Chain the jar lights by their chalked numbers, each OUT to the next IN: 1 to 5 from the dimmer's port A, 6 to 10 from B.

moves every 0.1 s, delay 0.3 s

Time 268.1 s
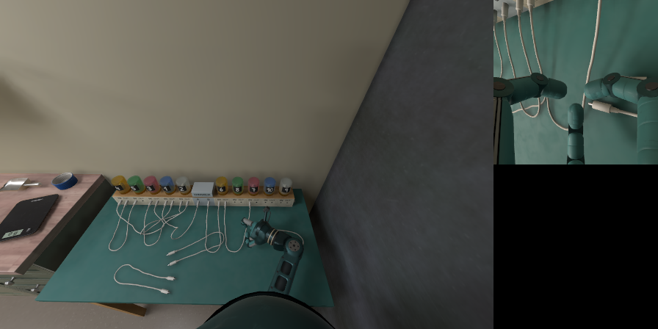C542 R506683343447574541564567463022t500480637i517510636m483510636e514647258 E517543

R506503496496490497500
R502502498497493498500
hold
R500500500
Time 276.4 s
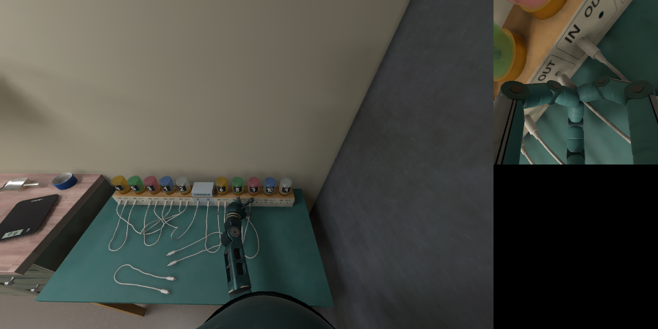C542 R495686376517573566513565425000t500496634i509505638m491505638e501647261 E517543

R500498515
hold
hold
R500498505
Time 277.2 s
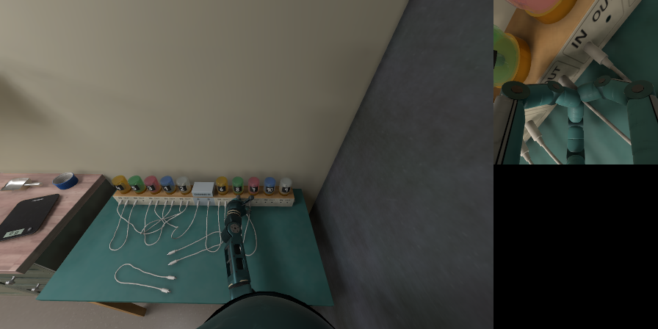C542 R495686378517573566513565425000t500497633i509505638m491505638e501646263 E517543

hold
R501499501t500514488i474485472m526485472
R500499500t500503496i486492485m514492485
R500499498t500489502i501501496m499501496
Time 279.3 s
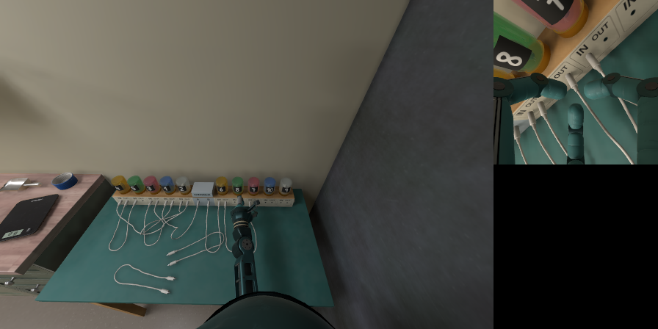C542 R500675371504557582526578444023t500480636i517510637m483510636e505648248 E517543

R511494504497492499500
R507495502497495499500
R503497501
R501499500
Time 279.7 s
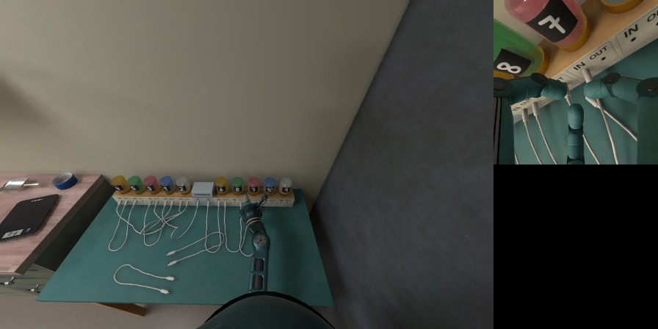C542 R506673372492561579539575446023t500480636i517510637m483510636e507648253 E517543

hold
hold
R500500500500498498500
R499500500500495496500
R499500500501493493500
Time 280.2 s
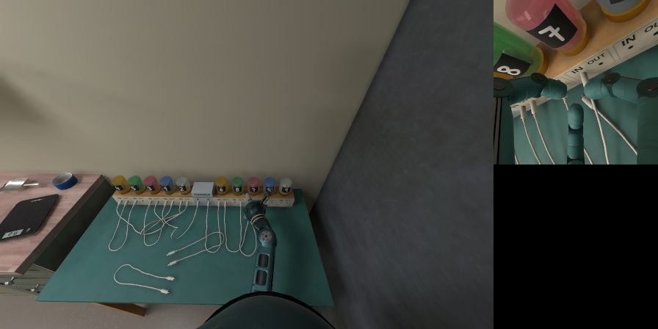C542 R508672373490562578541574446023t500480636i517510637m483510636e507648254 E517543

R498501499501490490500
R498501499501488488500
R498501499501486487500
R498501499501485487500
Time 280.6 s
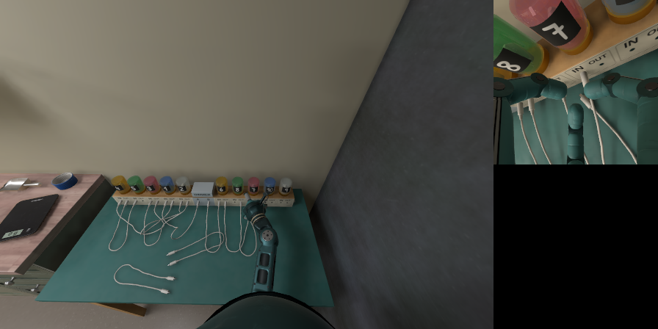C542 R507672372489562577550571450023t500480636i517510637m483510636e508648255 E517543

R499501499501485487500
R499502498501485487500
R498502497501485487500
R499502498501485487500
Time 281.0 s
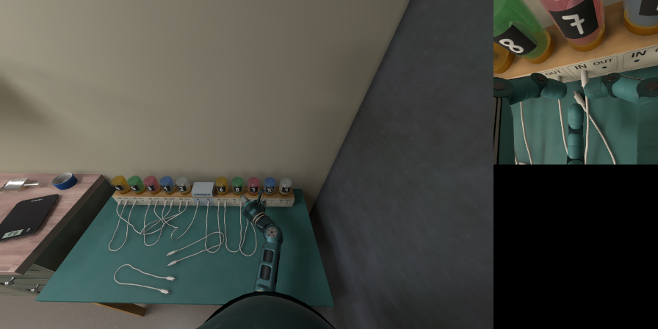C542 R506672372485564576571560463023t500480636i517510637m483510636e509647259 E517543

R499502498501485488500
R499501498501485488500
R499502497501485487500
R500501497501485487500
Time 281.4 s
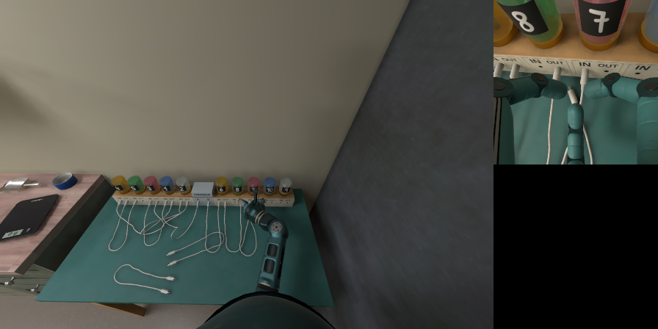C542 R505673371481565573587545482023t500480636i517510637m483510636e511646263 E517543

R500502497501485488500
R500502497501484488500
R500503497501484487500
R500502498501485487500
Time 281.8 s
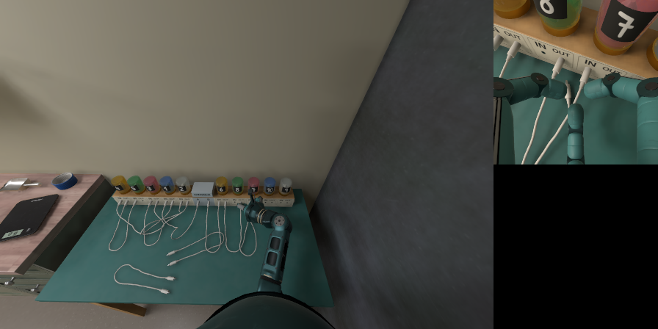C542 R505674370478568570596528503023t500480636i517510637m483510636e513645268 E517543

R500502497501485488500
R500503497501484488500
R500504497501484488500
R500505497501484488500
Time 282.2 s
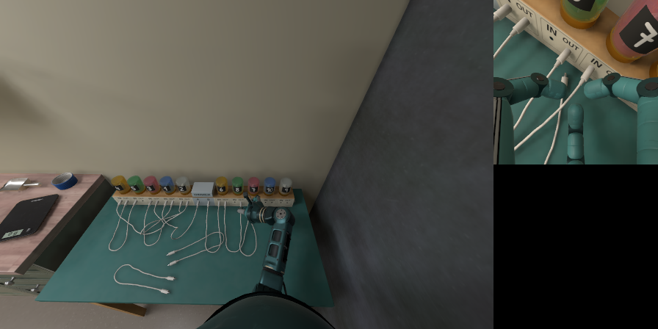C542 R505675368475571566596510525023t500480636i517510637m483510636e515643273 E517543

R500506497500484488500
R500507498500484488500
R500508499501484488500
R500510499501485488500
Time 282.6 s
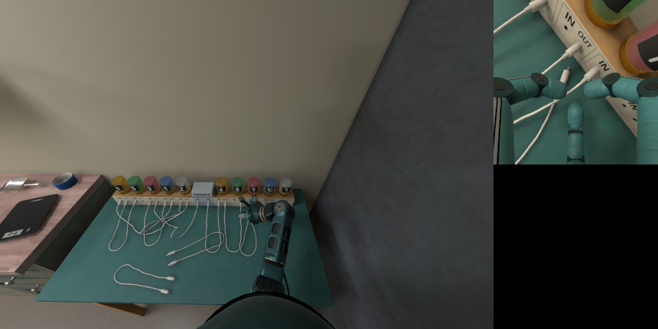C542 R505678367473575561587492549023t500480636i517510637m483510636e516641278 E517543

R500511500501485489500
R499511501501486490500
R499510501500488492500
R499508500500492494500
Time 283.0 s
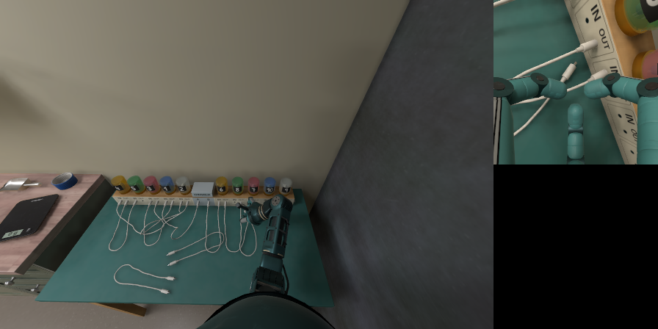C542 R505681366473578556573479565023t500480636i517510637m483510636e516639282 E517543

R500505501500495495500
R499503500500497497500
hold
R500500500
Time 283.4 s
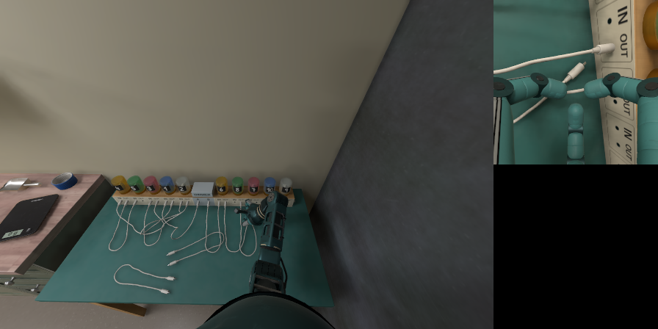C542 R505685366473580553560471575023t500480636i517510637m483510636e515638285 E517543

hold
R501499500500501500500t500497500i503502500m498501500
R503496499499503499500t500491500i508504500m493504500
R505493496499505497500t500487502i512507502m488507502
R506493495499507496500t500487507i515508509m485509509
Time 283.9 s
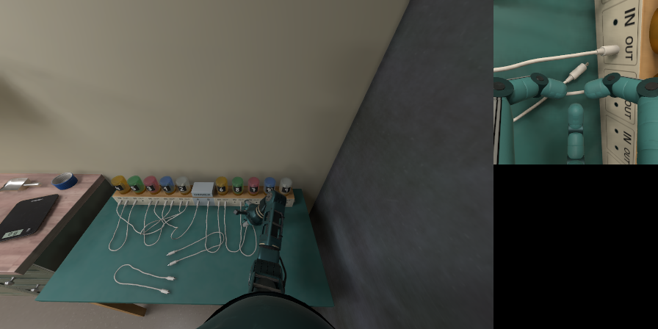C542 R505685366474581552559470575026t500479636i518510637m482510636e515637285 E517543

R506495495498507496500t500485514i514508514m486508514
R506496496498507497500t500489512
R506498496498507497500
R506499495499507496500
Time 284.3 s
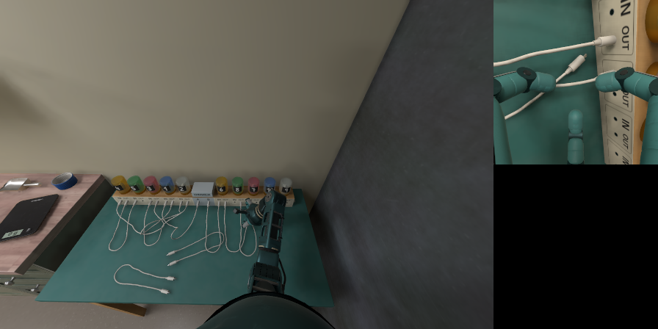C542 R507683365482583553563469571060t500463644i533519646m467519645e514639283 E517543

R506499495499506496500m500500501
R506499496498506496500
R506500496498507497500
R506501496498507496500
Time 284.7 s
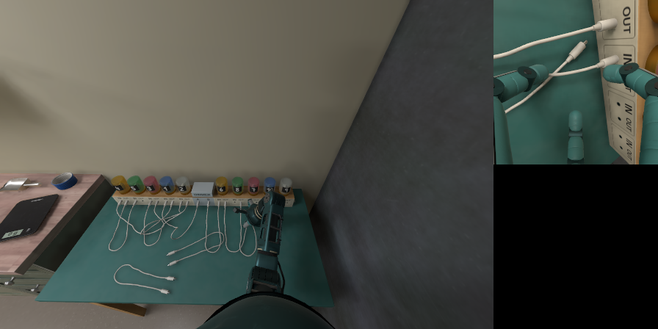C542 R510682363492585552568467565070t500457651i537522651m463522651e513640281 E517543

R506501495498507496500
R506501496499507496500
R506502496499506497500
R504508497499504498500
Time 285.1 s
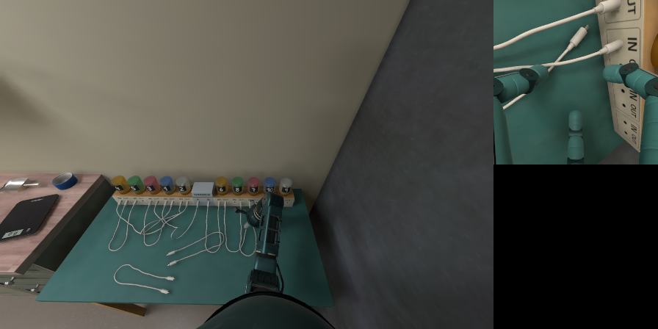C542 R513682361501587550572465559070t500457651i537522651m463522651e512641279 E517543

R501514499
R500515500
R500512500
R500507500
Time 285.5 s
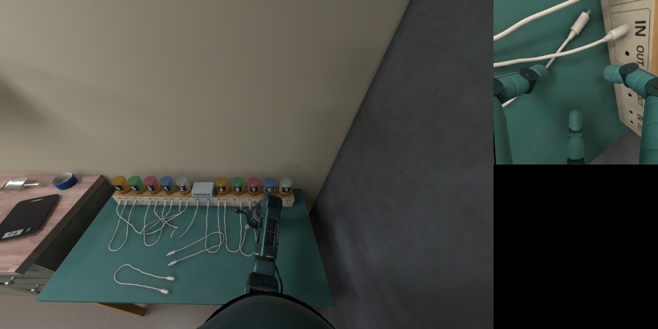C542 R515686360507587549575463555070t500457651i537522651m463522651e512641278 E517543

R501504500
R505501499500501500500
R510501497500503500500
R514501495500505500500
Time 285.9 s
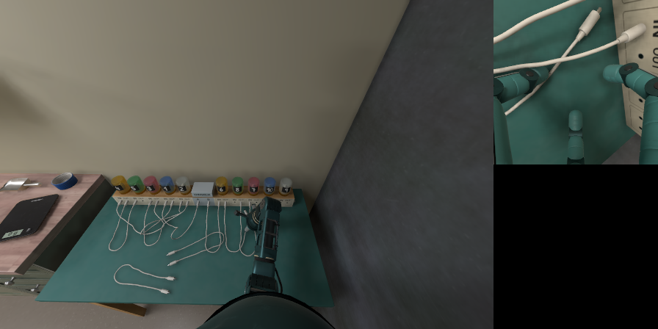C542 R515689360507587549575463555070t500457651i537522651m463522651e512642278 E517543

R516501494500506500500
R518501494500507499500
R519501493500507499500
R520501492500508500500
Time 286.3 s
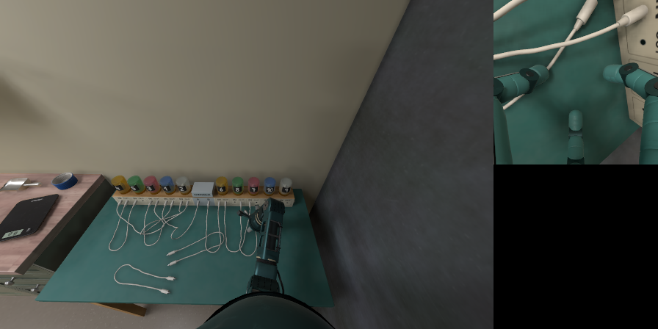C542 R520689358509587548578464551070t500457651i537522651m463522651e513642276 E517543

R522501492500508500500t500499501
R523501492500508499500
R523501492500509499500
R524502491500509499500
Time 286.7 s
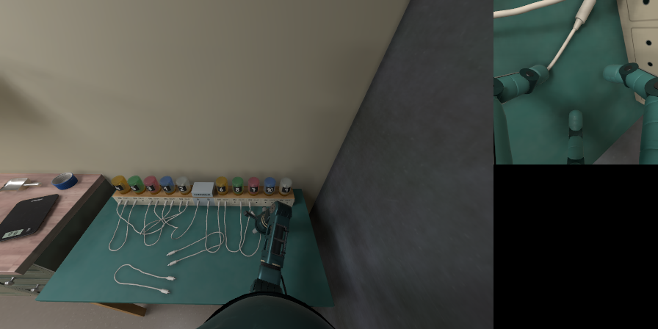C542 R528689355514587547583464542070t500457651i537522651m463522651e515643273 E517543

R525502490499509500500t500499500
R526502490499510500500
R524500491500509499500t500498500
R516493494500506499500
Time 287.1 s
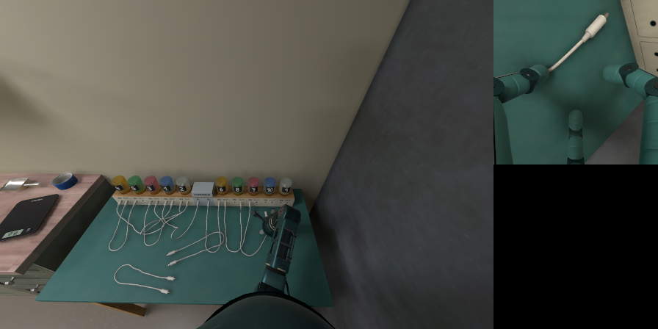C542 R538689352520587545588464531070t500457651i537522651m463522651e517643271 E517543

R506486497500503500500t500502496i497499496m502499496
R500487501500504503500t500508491i493496489m507496489
R498493502499506507500t500512487i490494487m510494486
R497497503499509511500t500513489i491495490m509495489
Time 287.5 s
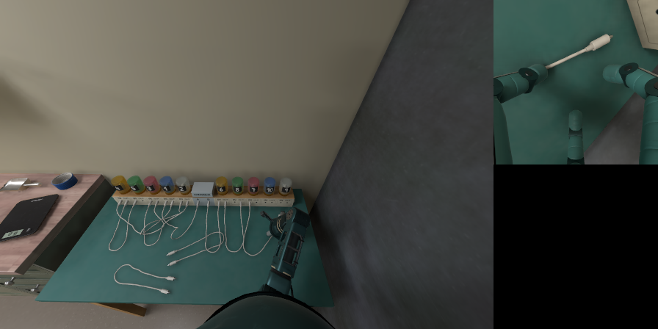C542 R544686349524587542590464523069t500456650i536521650m464521651e518643270 E517543

R495498504499511513500i491495495m509495495
R493498504499512515500t500504498i492495499m508495499
R491498504499511516500t500502500i495497500m505497500
R491498504498511515500t500503500i495497500m505497500
